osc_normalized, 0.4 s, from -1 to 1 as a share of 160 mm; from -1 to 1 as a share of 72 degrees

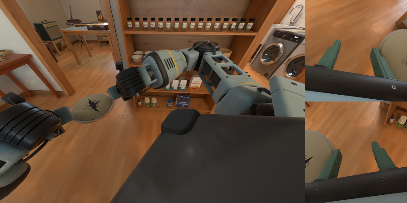R 540 -284 142, 71 -20 -67, -26 -97 1, 60. L 598 -46 141, 73 -13 -68, -19 -98 -2, 59. Base. Head -54 44. Camera 187 -67 455, 42 -59 -69, -81 -58 0

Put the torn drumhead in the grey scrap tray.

[0.000, 0.000, 0.000, 0.000, 0.000, 0.000, -0.14, 0.000, 0.000, 0.000, 0.000, 0.000, 0.000, -0.12, -0.028, 0.013, -0.005, 0.000, 0.000]
